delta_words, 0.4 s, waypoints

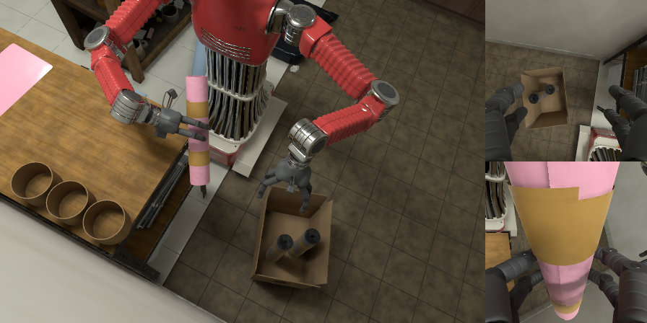R -78 951 517, 75 66 8, 61 -63 -49, 57, tips 19 -38 146, 18 35 146, -18 36 146, -18 -39 146. L 180 949 306, -12 93 -35, -95 0 32, 112, tips 19 64 146, 18 -64 147, -18 -63 147, -18 63 147. Camera 1851, 6 91 40, 100 -7 0

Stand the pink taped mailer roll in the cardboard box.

R right 79 down 44 near 33 tipaway 22 cw 10 tipright 8 close 14t500535488i500451478m500450477r500550480 L left 35 up 82 away 84 tipaway 1 cw 9t499499500i500500500m500500500r500500500
